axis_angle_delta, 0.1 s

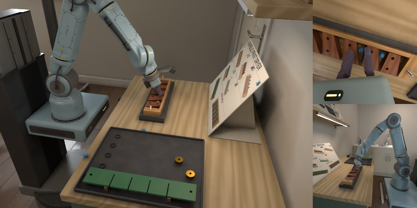R 499 40 61, 36 19 -91, 46 -89 0, 27. Base. Camera 655 -872 575, -16 84 -53, 98 20 2

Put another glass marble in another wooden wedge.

position: 0.0 -0.1 1.1
base: 0.0 0.0 0.0
